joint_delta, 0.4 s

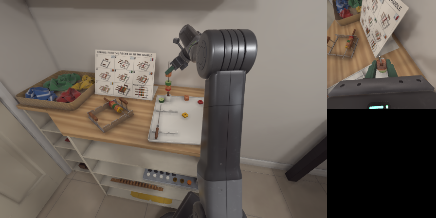R joints -43 38 49 36 70 119, 503 517 333, -10 66 -74, 99 16 0, 28. Torso joints 380. Base. Head 40 39. Camera -103 57 673, 60 49 -63, 64 -77 0

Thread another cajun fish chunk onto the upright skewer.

R501510536511462470516 B500500500 E500500
